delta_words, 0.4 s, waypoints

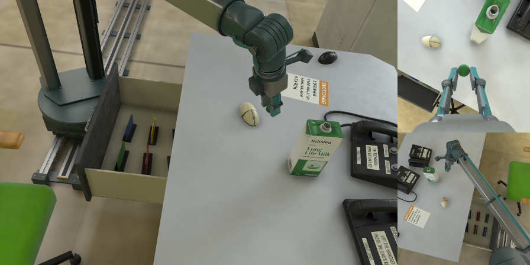R 238 578 601, 29 95 15, 47 0 -88, 26. Base. Camera 1211, 7 76 65, 100 -10 0

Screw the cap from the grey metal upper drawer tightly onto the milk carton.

R down 1 tipaway 0 close 26 B596443572
